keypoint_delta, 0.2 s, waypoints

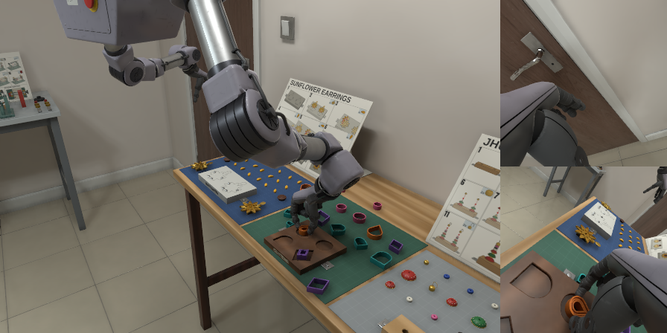R 129 583 826, 1 100 -3, -55 3 84, 13, tips 14 26 124, 22 65 125, 5 43 70, -11 41 62, -27 39 56. L -209 455 1644, 0 100 0, -67 0 -74, 96, tips 15 12 123, 26 -105 124, 5 -106 125, -16 -106 122, -40 -102 103. Base. Camera 614, -1 44 90, 100 3 0

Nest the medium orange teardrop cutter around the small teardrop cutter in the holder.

R500500500498500504502500496t501500500i500499500m500500500r500500500l500500500 L500500500 B500500500
